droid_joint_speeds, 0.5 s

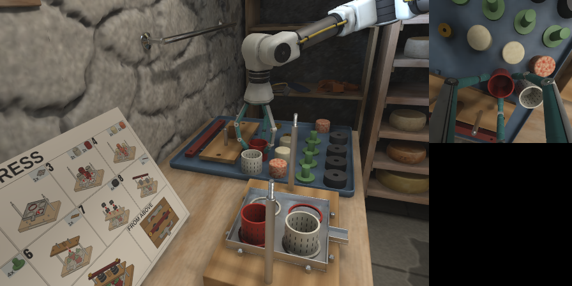R joints 83 58 -98 101 82 -76 -34, 576 -345 50, 0 0 -100, 20 98 1, 58, tips 0 -34 200, 32 18 200, -31 18 200. Torso joints 380. Base. Camera 432 450 453, 31 -85 -43, -95 -31 -6

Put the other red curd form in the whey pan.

[0.04, 0.02, 0.02, 0.03, 0.02, -0.05, 0.00, 0.77, 0.000, 0.028, -0.009, -0.036, -0.020, -0.011, 0.036, -0.020, -0.011, 0.000, 0.000, 0.000, 0.000]
